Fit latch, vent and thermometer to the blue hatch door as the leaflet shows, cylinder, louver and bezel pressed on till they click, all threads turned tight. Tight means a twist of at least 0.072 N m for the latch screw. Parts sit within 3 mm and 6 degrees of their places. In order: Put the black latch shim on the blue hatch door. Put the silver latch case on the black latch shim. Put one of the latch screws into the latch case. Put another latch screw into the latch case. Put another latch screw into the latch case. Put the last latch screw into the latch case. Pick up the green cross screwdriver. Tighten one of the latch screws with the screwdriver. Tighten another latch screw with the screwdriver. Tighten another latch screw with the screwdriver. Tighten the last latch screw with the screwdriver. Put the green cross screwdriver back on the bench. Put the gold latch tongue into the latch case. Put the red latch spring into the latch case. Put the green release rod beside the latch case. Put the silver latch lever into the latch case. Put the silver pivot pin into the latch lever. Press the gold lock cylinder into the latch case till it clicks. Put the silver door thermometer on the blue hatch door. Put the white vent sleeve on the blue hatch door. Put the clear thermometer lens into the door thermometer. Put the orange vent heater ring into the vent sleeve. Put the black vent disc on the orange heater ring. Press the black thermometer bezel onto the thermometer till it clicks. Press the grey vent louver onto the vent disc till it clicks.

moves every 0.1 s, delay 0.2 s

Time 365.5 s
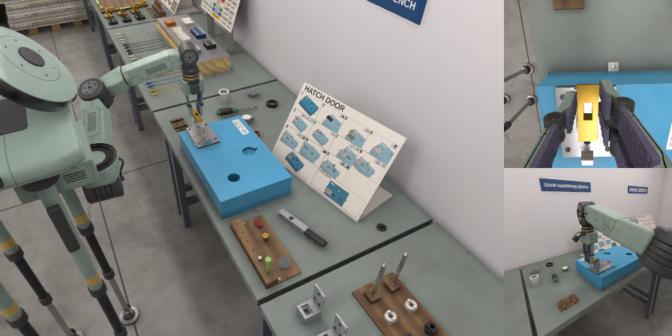C542 R446720584500600500591500542023e365683552

R501500500
R502501500
hold
R500501499
hold
R499501499
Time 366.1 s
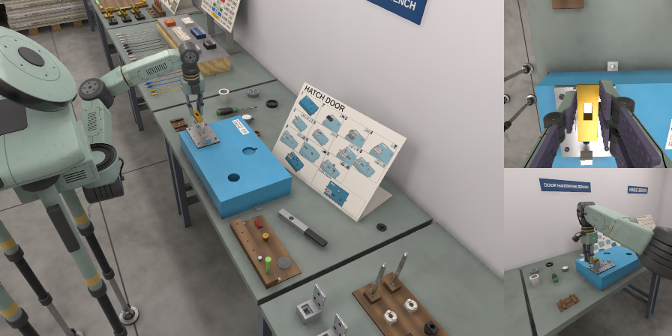C542 R447720584500600500591500542023e365683552

R498501499
R498501500
R499501501
R500501502
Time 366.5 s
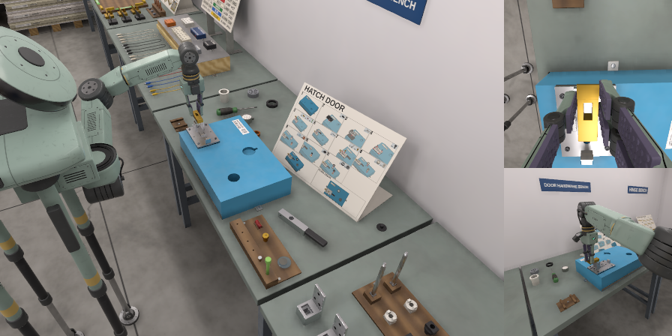C542 R446720583501600500591499542023e365683552

hold
R501501502
R501501501
R502501500
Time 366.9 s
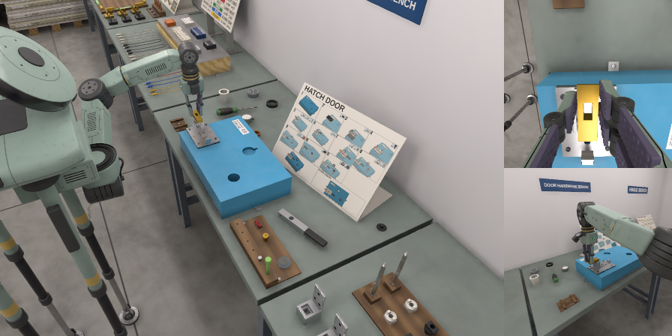C542 R446720584500600500591500541023e365683552

R501501499
R500501499
hold
hold
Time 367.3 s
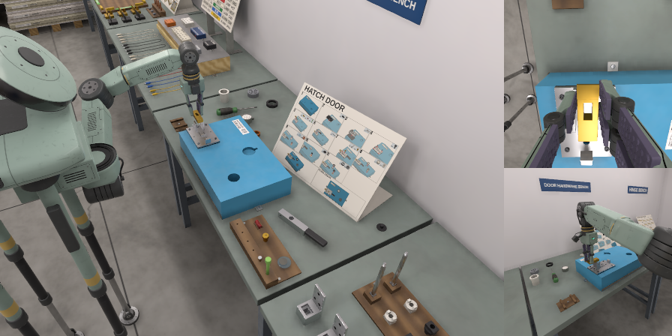C542 R447720584500600500591500542023e365683552

R501501500
hold
R502501499
R501501498
R500501498
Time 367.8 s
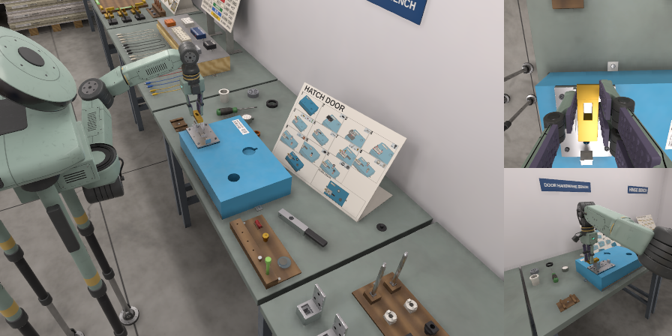C542 R447720584500600500591500542023e365683552

R498501499
R497501500
R497501501
R499501502
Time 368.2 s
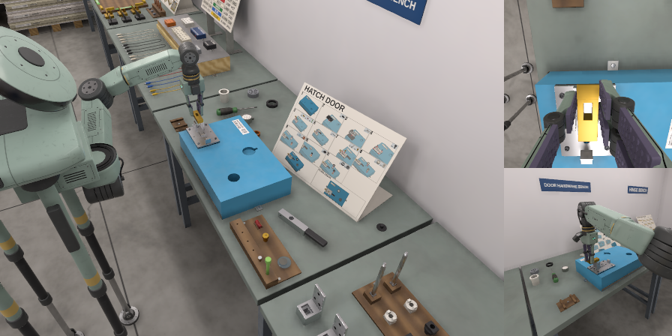C542 R447720583500600500591500542023e365683552

R500501503
R501501502
R502501502
R503501501
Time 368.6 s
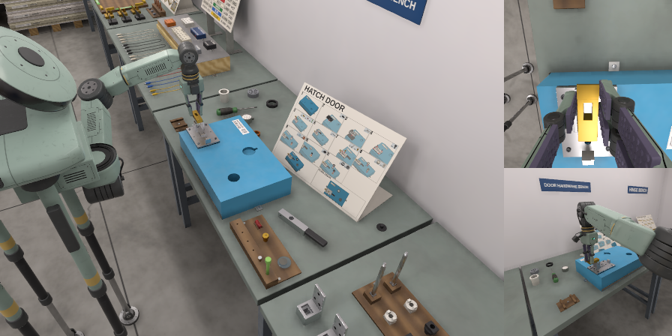C542 R446720584500600500591500541023e365683552

R503501499
R501501498
R499501498
hold
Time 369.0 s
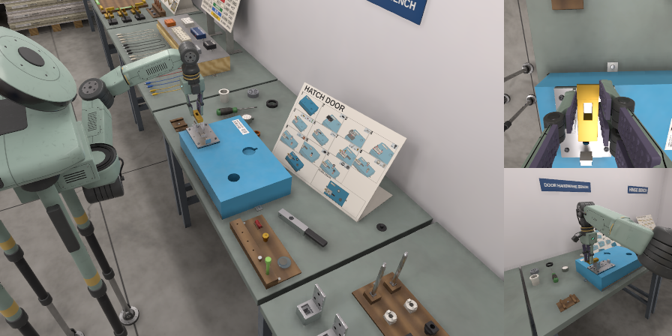C542 R447720584500600500591500542023e365683552

hold
hold
R500497500
R500494500
R500494499
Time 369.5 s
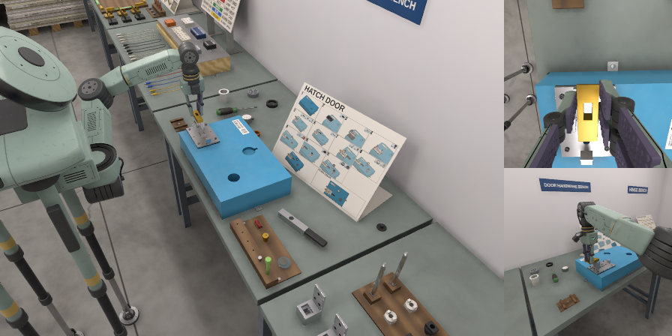C542 R447720584500600500591500542023e365683552

hold
hold
hold
R499501501
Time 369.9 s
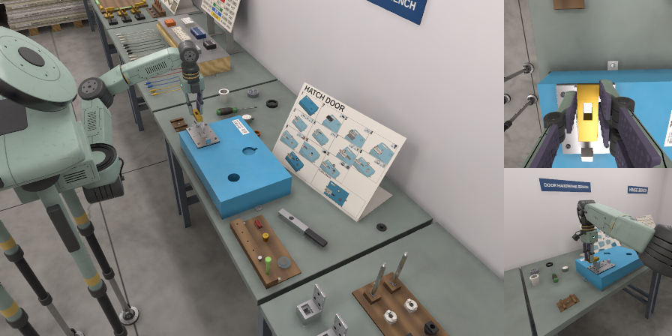C542 R447719583500600500591500542023e365682552

R498502501499499500500
R498503500
R498504500
R499505500
R500505500
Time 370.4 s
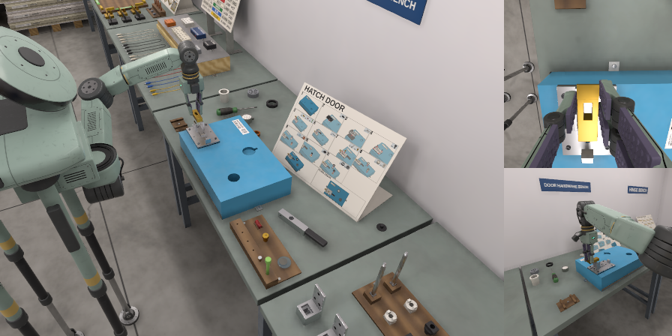C542 R446720584500600499591500542023e365683552

R500505500
R500505500
R500506500
R500505499
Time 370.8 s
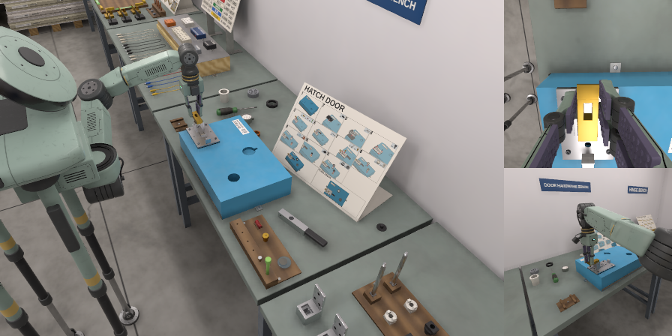C542 R446722584500600500591500542023e364684552

R500505499
R500505500
R500505500
R500505500
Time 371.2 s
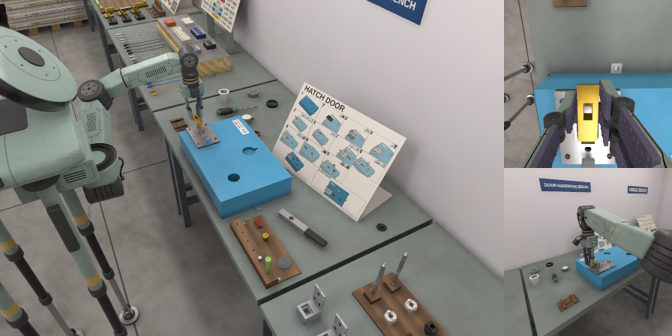C542 R446725584500600499591500542023e364685552

R500505500
R500505500
R500505500
R500504500
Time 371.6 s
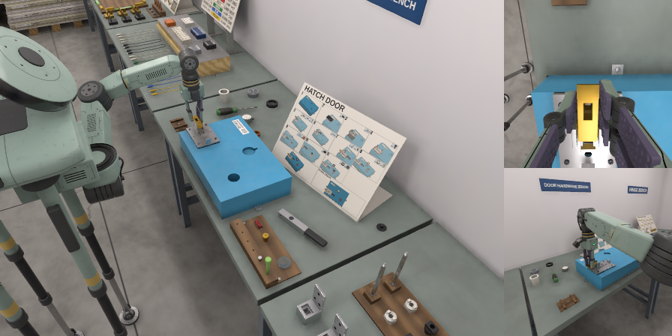C542 R446727584500600499591500542023e363686553

R500504500
R500505500
R500499500
hold
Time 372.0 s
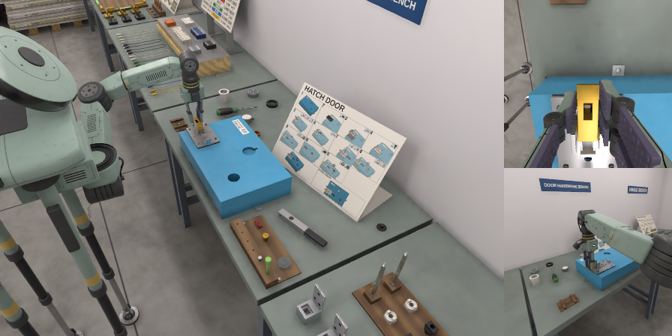C542 R446729584500600500591500542023e363687553

hold
hold
hold
hold
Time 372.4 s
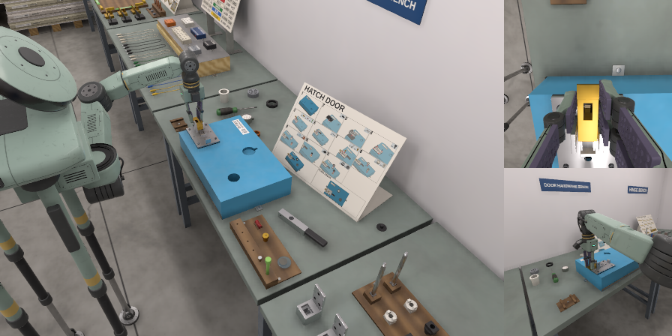C542 R446729584500600499591500542023e363687553

R501501500
R501502501
R501501500
hold
R500501499
hold
R499501499
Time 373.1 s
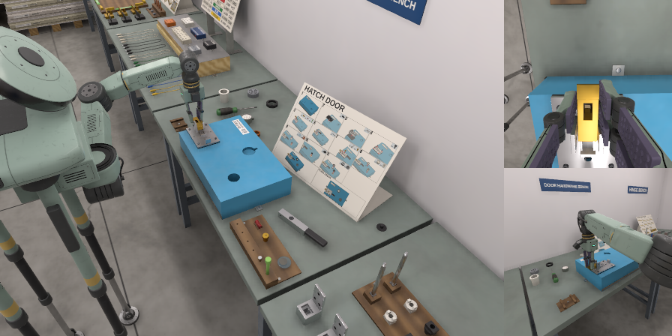C542 R446729584500600500591500542023e363687553

R499501500
R499501501
R499501502
R500501502
R501501501
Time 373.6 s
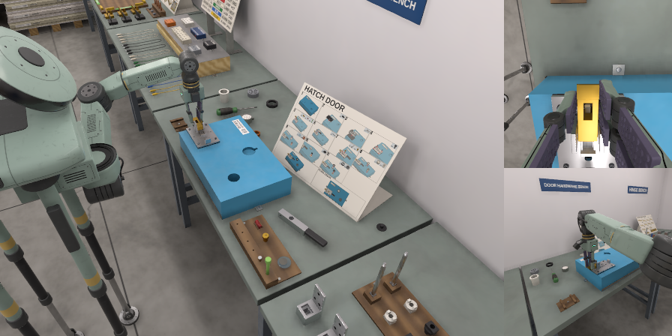C542 R446729584500600499591500542023e363687553

hold
R502501500
R501501500
hold
hold
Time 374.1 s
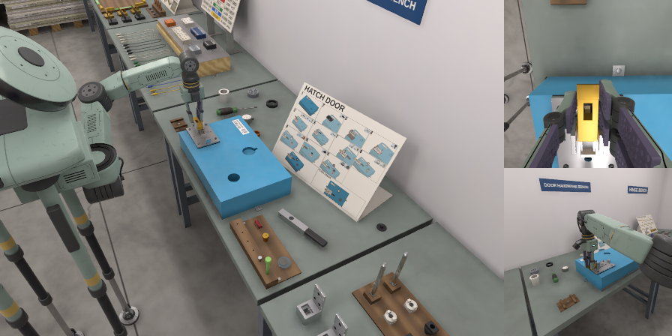C542 R446729584500600499591500542023e363687553

hold
R502501500
R503501499
R502501498
R501501498
R500501498
R499501499
R498501501
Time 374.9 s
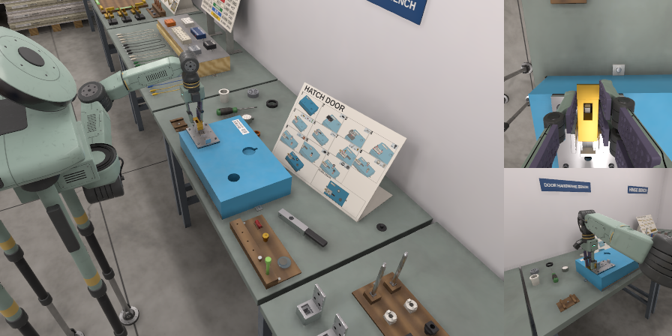C542 R446729583500600499591500542023e363687553

R498500502
R499499503
R500499504
R501499504
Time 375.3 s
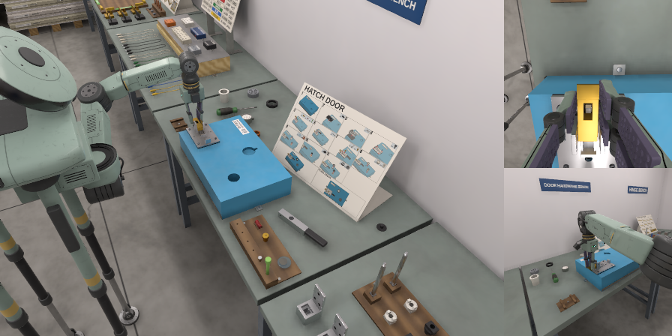C542 R446729583500600499591500542023e363687553

R501499503
R501499502
hold
R500499501
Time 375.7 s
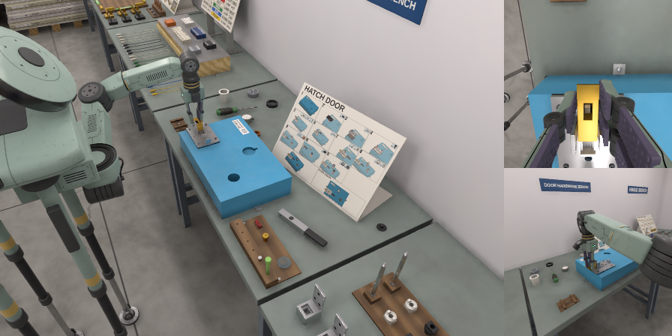C542 R446729583500600498591501542023e363687553

R499499501
hold
hold
R500501502
R500503502
